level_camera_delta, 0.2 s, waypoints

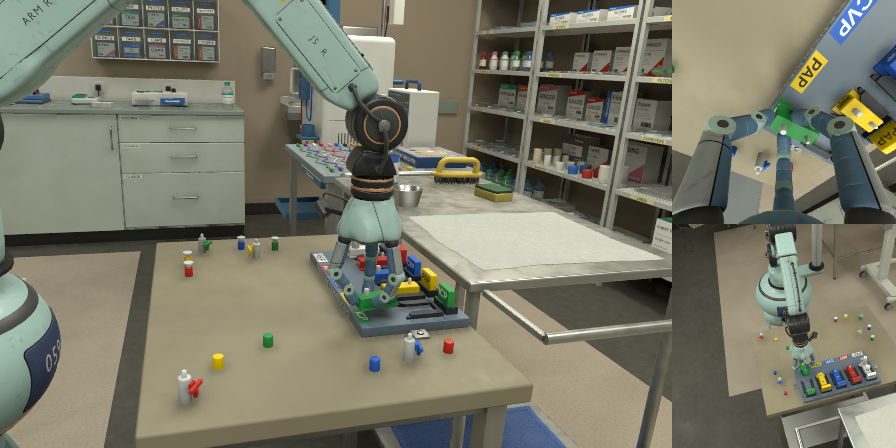R 57 326 753, 0 100 0, 94 0 35, 23, tips 0 -20 146, 16 9 146, -17 10 146. Base. Camera 374, 1 28 96, 100 -4 0

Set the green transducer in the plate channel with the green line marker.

R508508497500509499485t500507497i490495495m510494495 B500500500
